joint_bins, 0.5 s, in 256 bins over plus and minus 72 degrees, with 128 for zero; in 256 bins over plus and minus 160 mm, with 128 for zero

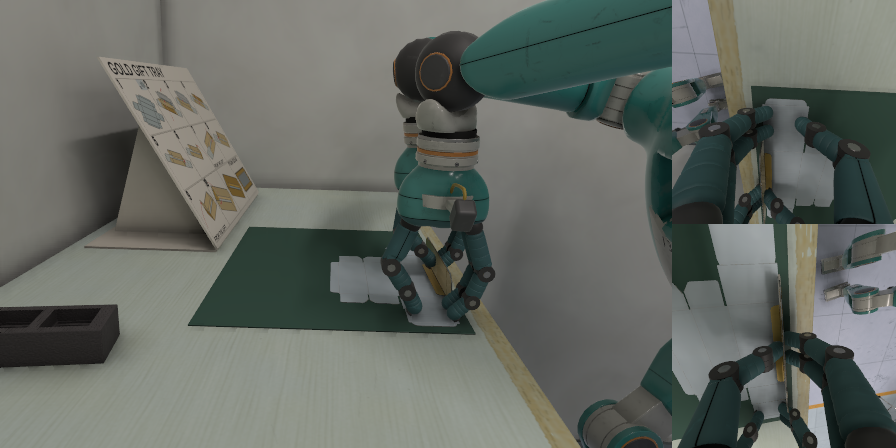R joints 125 40 -84 79 107 -87 -103, 535 -9 26, -14 3 -99, -97 21 14, 0, tips 0 -7 143, 12 6 145, -12 6 145. L joints 131 53 -98 83 -71 75 42, 585 109 18, -2 -4 -100, 98 -21 -1, 23, tips 0 21 146, 12 -20 147, -12 -19 147. Torso joints 317. Base. Camera 801 589 234, -21 -94 -25, -98 21 3

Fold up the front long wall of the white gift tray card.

130 129 125 132 130 136 175 0 128 128 128 128 128 128 128 128 128 133 142 129 143 124 128 131 45 128 126 128 128 130 127 128 128 128 130 128 128 128
